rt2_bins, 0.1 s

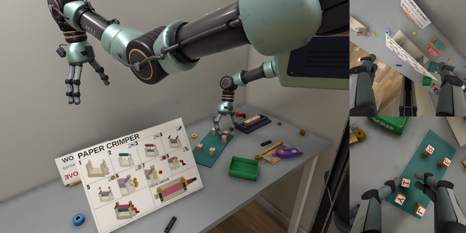R 300 -387 870, -2 46 -89, 90 39 19, 29, tips 0 -24 146, 12 22 146, -12 22 146. L 639 40 1239, 0 0 -100, 0 -100 0, 126, tips 0 75 145, 12 -74 147, -12 -74 147. Base. Camera 132 526 1472, 37 -79 -48, -92 -38 -9

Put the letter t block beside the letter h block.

0 128 128 124 128 128 128 198 128 128 128 128 128 128 128 128 128 128 128 128 128 128 128 0 128 128 128 128 128 128 128 128 128 128 128 128
